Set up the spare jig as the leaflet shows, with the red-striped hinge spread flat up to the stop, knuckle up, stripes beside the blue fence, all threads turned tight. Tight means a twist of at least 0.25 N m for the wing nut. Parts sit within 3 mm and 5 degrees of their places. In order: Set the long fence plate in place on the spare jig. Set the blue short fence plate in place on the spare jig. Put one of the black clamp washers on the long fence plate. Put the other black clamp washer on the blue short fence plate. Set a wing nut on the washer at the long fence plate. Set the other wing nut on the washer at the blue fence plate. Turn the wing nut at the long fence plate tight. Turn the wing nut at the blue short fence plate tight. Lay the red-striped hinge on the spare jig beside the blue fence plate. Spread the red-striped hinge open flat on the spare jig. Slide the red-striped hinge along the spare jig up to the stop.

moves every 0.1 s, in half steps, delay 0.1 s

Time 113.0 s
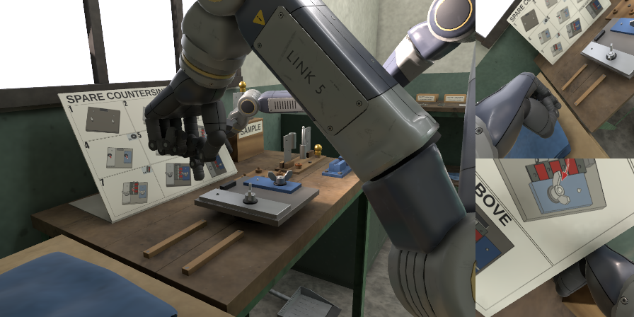C515 R481570515500598518409492540000t521544580i520535602m506544575r487614619l478538560e582522476 L486530353500600500564500423000t521456580i517452625m506457574r490460567l478461560e541536301

R502506498
R502506498
R502506500
R502506500
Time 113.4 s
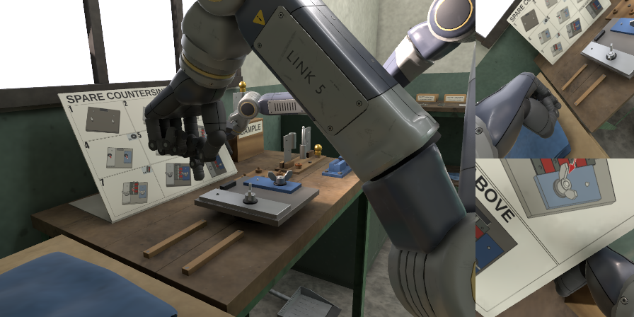C515 R481572515499598518409492540000t521544580i520535602m506544575r487615619l478538560e582523475 L486530353500600500564500423000t521456580i517452625m506457574r490460567l478461560e541536301

R502506498r500499501
R504506496498500502500r501498502
R506508495496500504500r501497502
R509508491496500506500r502495502
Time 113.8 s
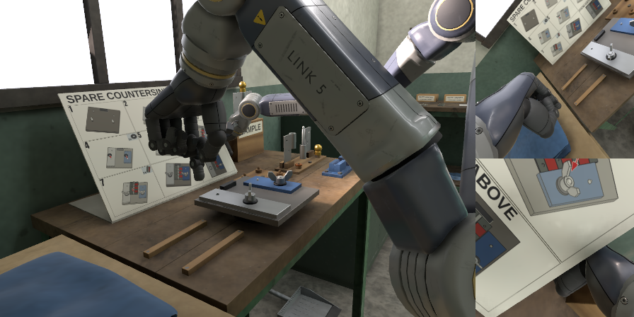C515 R481572515497598518409490540000t521544580i520535602m506544575r486616619l478538560e582523475 L486530353500600500564500423000t521456580i517452625m506457574r490460567l478461560e541536301

R511508487495500508500r503493502
R513508485493500507500r503491502
R515508483491500507500r503491502
R516508481491500507500r502490503
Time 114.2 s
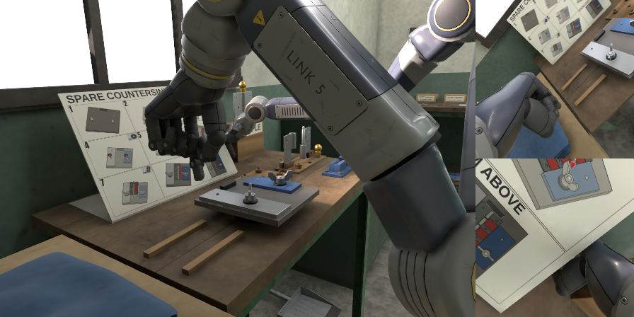C515 R483573513491598516410485541000t521544580i520535602m506544575r488614619l478538560e586527474 L486530353500600500564500423000t521456580i517452625m506457574r490460567l478461560e541536301

R515508483491502507500r501491503
R513508485490502505500r499492503
R511508489490502501500r498494503
R509508493r497495503
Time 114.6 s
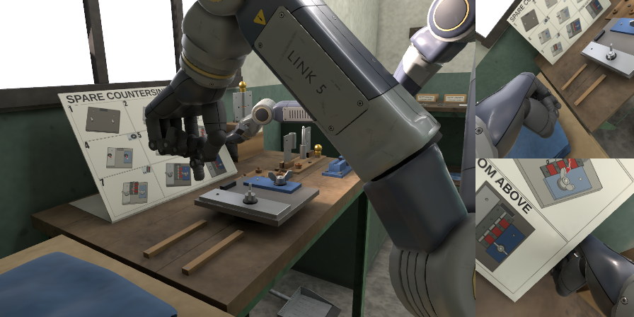C515 R485573509484598511411481542000t521544580i520535602m506544575r487613619l478538560e591531472 L486530353500600500564500423000t521456580i517452625m506457574r490460567l478461560e541536301

Rr498495504
hold
Rr500493503
R504506500498500496500r501495501
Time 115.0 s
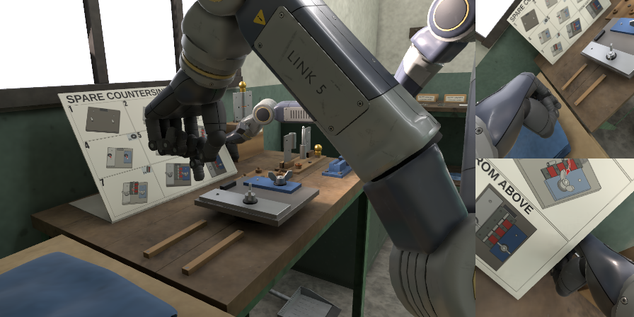C515 R485573509484598510412481543000t521544580i520535602m506544575r486615620l478538560e592532471 L486530353500600500564500423000t521456580i517452625m506457574r490460567l478461560e541536301

R506494504501490488500r502500498
R507484509508482481500r502503497
R505480512512480479500r502502497
R503482514516482479500r500499500
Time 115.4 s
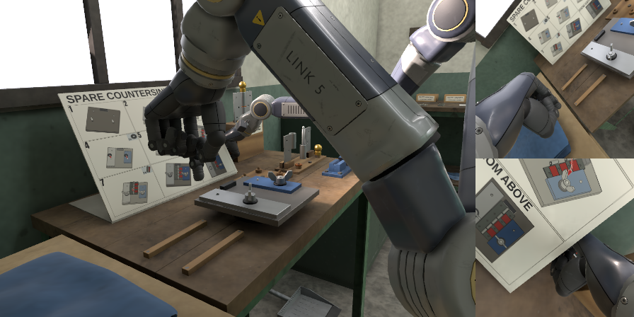C515 R486571510492599514407488534000t521544580i520535602m506544575r488616618l478538560e591529474 L486530353500600500564500423000t521456580i517452625m506457574r490460567l478461560e541536301

R500488520520484480500
R496494526522486480500
R487496531522490480500
R481496535520496480500r499500501
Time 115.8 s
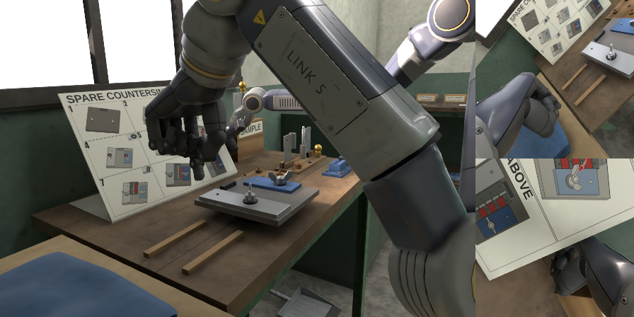C515 R486569516505596528402499522000t521544580i520535602m506544575r487614619l478538560e585523477 L486530353500600500564500423000t521456580i517452625m506457574r490460567l478461560e541536301

R477498534514502481500
R479500530507504483500
R488506519503500488500
R499512508501496492500
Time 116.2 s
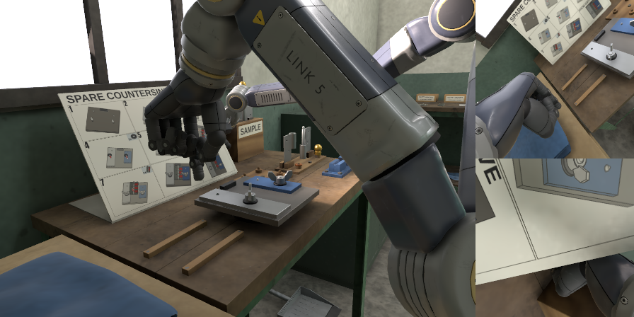C515 R481569524519591536403511523000t521544580i520535602m506544575r486614619l478538560e573513477 L486530353500600500564500423000t521456580i517452625m506457574r490460567l478461560e541536301

R504510502500496496500
hold
hold
R511498493
